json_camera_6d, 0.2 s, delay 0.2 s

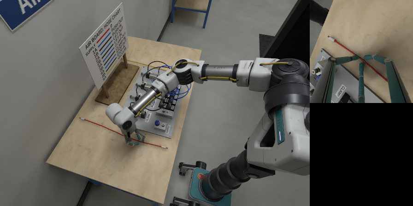R -88 221 1027, 31 60 74, -92 -1 40, 20, tips 0 -16 199, 14 8 199, -14 9 199. Base. Camera 1841, -1 -56 -83
{"arm": {"position": [-0.088, 0.221, 1.027], "rotation": [-0.246, 0.803, -0.543, -0.918, -0.013, 0.396], "gripper": 0.020, "thumb": [0.000, -0.016, 0.199], "index": [0.014, 0.008, 0.199], "middle": [-0.014, 0.009, 0.199]}, "base": [0.000, 0.000, 0.000]}

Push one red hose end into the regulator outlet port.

{"arm": {"position": [-0.088, 0.223, 1.031], "rotation": [-0.247, 0.802, -0.544, -0.919, -0.016, 0.394], "gripper": 0.007, "thumb": [0.000, -0.008, 0.199], "index": [0.008, 0.005, 0.199], "middle": [-0.008, 0.005, 0.199]}, "base": [0.000, 0.000, 0.000]}
